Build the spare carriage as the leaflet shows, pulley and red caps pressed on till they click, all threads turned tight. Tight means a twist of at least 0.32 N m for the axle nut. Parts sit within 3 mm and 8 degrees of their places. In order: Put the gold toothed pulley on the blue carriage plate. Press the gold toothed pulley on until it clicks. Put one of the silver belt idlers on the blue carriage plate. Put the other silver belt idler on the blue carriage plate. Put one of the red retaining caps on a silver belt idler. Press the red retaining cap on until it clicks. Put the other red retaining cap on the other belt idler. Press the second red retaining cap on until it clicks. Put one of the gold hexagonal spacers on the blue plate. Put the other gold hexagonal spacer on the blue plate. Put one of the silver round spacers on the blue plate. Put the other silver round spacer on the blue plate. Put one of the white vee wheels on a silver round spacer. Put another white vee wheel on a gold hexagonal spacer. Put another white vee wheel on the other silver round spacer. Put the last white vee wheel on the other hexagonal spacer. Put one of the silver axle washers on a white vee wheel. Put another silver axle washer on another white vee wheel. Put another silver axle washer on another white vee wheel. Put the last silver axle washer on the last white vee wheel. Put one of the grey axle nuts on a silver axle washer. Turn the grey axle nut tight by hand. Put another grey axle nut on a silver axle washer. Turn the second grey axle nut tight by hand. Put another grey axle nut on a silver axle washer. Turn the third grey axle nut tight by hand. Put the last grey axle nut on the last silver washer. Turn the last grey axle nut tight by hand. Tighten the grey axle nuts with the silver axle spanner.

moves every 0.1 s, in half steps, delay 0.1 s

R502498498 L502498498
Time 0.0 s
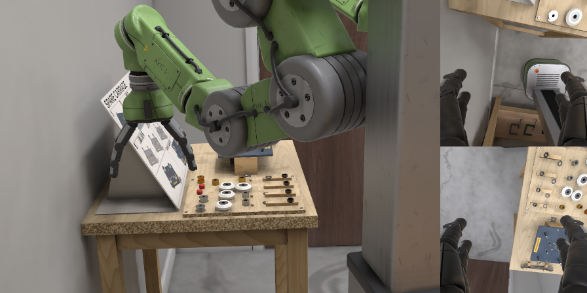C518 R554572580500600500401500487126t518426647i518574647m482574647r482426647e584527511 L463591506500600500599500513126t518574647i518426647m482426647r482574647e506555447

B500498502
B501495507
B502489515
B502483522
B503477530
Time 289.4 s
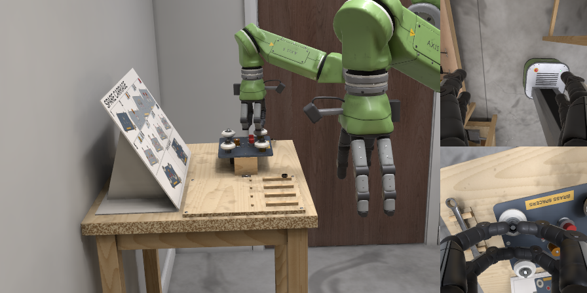C518 R519613633500600500477500403008t519488630i518512630m482507627r482494627e589567605 L550586450500600500501500600126t518574647i518426647m482426647r482574647e614550484

R513498513500616500500t500505497m500496498r500504498
R517498510500616500500
R519498508500616500500
R521498504500616498500
R520498500500616498500
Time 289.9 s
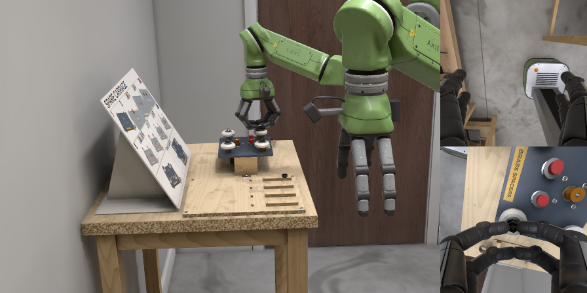C518 R522613637500600500402500483008t519488630i518512630m482507627r482494627e591569606 L550586450500600500501500600126t518574647i518426647m482426647r482574647e614550484

R520498496500616500500
R519498492500614500500
R517498488500614500500t500508496i500487493m500493497r500507497
R513498487500608500500
R507496491500568500500
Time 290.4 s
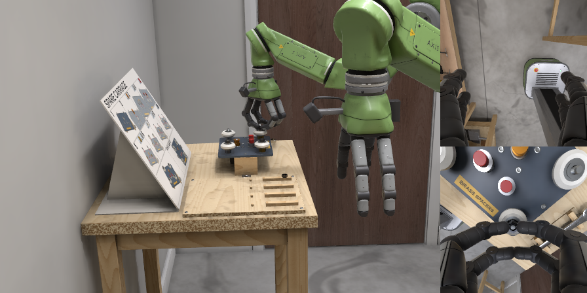C518 R527613635500600500436500577008t519488630i518512630m482506627r482494627e594573605 L550586450500600500501500600126t518574647i518426647m482426647r482574647e614550484

R504498496500526500500t499507497i500488494m500494497r500506497
Ri500489494
R502498500t500506497i500491495m500496498r500504498
Rt500504499i500493497m500497499r500503499
R502498500500496500500t500501500i500497499m500499500r500501500
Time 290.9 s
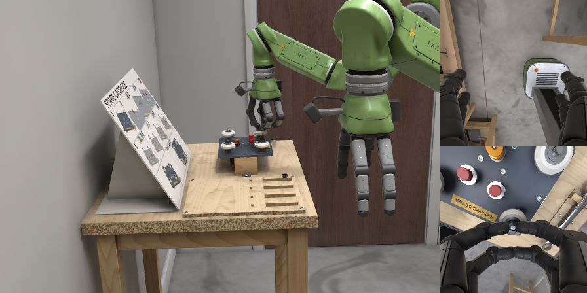C518 R527613634500600500453500588008t518488630i518512630m482506628r482494628e594573604 L550586450500600500501500600126t518574647i518426647m482426647r482574647e614550484

R502498502500486500500t500499500i500501500m500501500r500499500
R499500506500448500500
R493500511500408500500t500498499i500501499m500502499r500498499
R487498511500388500500t500498499i500502499m500503499r500497499
R485498508500384500500t500496500i500504499m500504500r500496500
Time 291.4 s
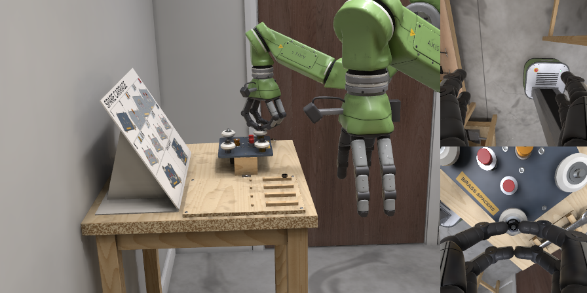C518 R526613636500600500418500558013t518485630i518514631m482508628r482492628e594572605 L550586450500600500501500600126t518574647i518426647m482426647r482574647e614550484

R484498504500386500500t500496500
R486498499498386500500t500498500i500501500m500504501r500496501
R486496497500386502500t500501500m500504501r500495501
R485498493500384502500m500504502r500495502
R487498489500384500500m500503502
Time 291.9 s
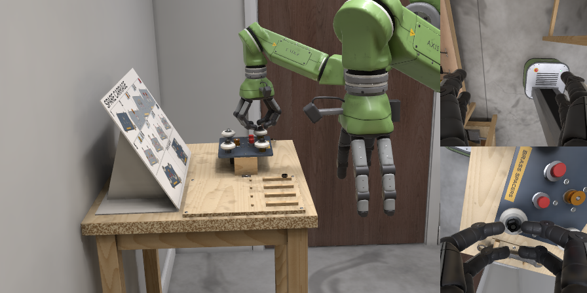C518 R522613636500600500405500468019t518482630i518517630m482513628r482487628e590569606 L550586450500600500501500600126t518574647i518426647m482426647r482574647e614550484

R489498487500386500500
R492498485500386500500r500499501
R496498482500384502500
R500498482500384502500m500501500
R504500483500386500500
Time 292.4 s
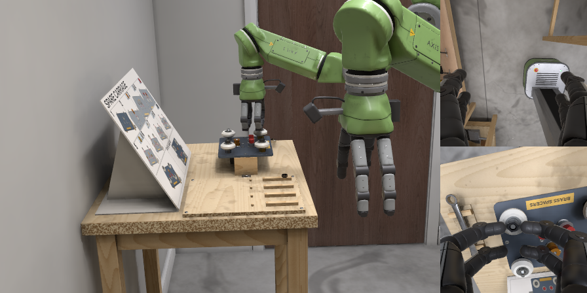C518 R519613633500600500482500402017t518484630i518516630m482516630r482484630e589567605 L550586450500600500501500600126t518574647i518426647m482426647r482574647e614550484

R506498483500386500500
R508498483500386500500
R512500485500384500500
R517500488500386500500
R519498492500386500500
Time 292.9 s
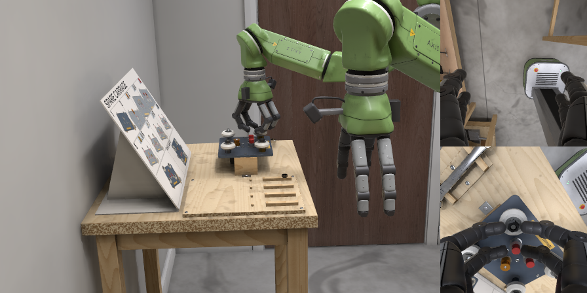C518 R520613628500600500576500436017t518484630i518516630m482517630r482484630e591565603 L550586450500600500501500600126t518574647i518426647m482426647r482574647e614550484

R518498496500392500500
R512498499500430500500
hold
hold
hold
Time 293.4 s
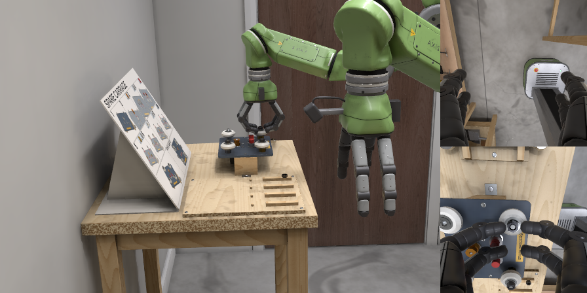C518 R524613627500600500600500502017t518484630i518516630m482517630r482484630e595564602 L550586450500600500501500600126t518574647i518426647m482426647r482574647e614550484

R502498500500502500500t500505500i500496500m500495500r500505500
R500498500500510500500
R496498500500538500500i500496500r500505500
R492498503500570500500t500499500r500501500
R488500505500596500500t500504497i500492496m500492496r500508496
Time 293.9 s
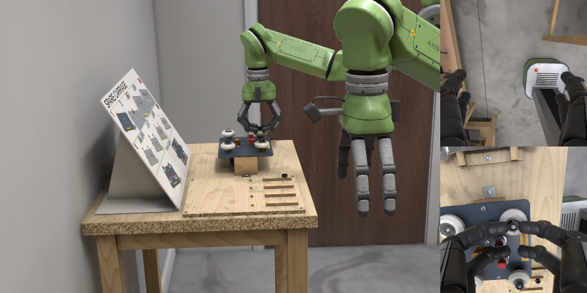C518 R523613628500600500599500484011t518487631i518514631m482512630r482488631e594564602 L550586450500600500501500600126t518574647i518426647m482426647r482574647e614550484

R487500509500610500500t500511493i500483490m500484490r500516490
R489498511500616500500t500515490i500479485m500480486r500520485
R491498515500618502500t500512492i500481487m500487491r500514490
R494496517500620502500t500513493i500481488m500487492r500513492
R498496518500620500500t500511494i500483490m500489494r500512493
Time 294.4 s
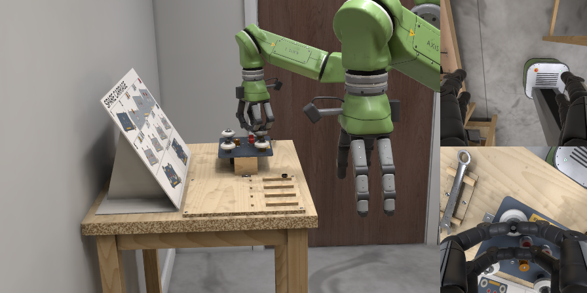C518 R519613630500600500547500412007t518489629i518512629m482506626r482494627e590566604 L550586450500600500501500600126t518574647i518426647m482426647r482574647e614550484

R502496518500620500500t500510495i500484491m500490495r500510494
R506498517500618500500t500508495i500486492m500492496r500509495
R510498515500618500500t500507496i500487493m500494497r500507496
R513498513500620500500t500506497i500489494m500495498r500505497
R515498510500618500500i500490495m500496498r500504498
